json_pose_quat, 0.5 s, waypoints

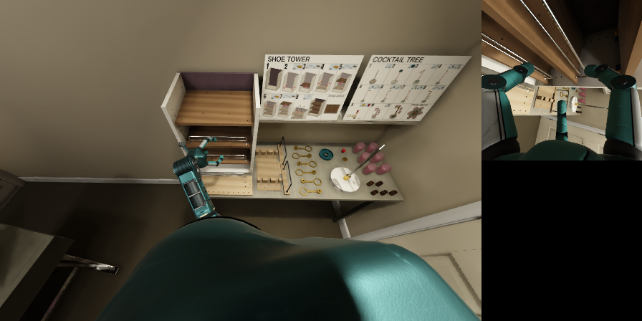R 585 -94 316, 49 -76 -43, -49 -65 59, 88, tips 0 -58 152, 43 25 153, -42 24 152. Base. Head -23 56. Camera 96 -28 931, 52 -22 -83, -39 -92 0
{"arm": {"position": [0.585, -0.094, 0.316], "rotation": [0.401, 0.838, -0.123, 0.349], "gripper": 0.088, "thumb": [0.000, -0.058, 0.152], "index": [0.043, 0.025, 0.153], "middle": [-0.042, 0.024, 0.152]}, "base": [0.000, 0.000, 0.000], "head": [-0.402, 0.976]}

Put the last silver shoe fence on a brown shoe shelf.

{"arm": {"position": [0.578, -0.100, 0.231], "rotation": [0.192, 0.881, -0.297, 0.314], "gripper": 0.045, "thumb": [0.000, -0.038, 0.143], "index": [0.023, 0.013, 0.136], "middle": [-0.022, 0.013, 0.136]}}
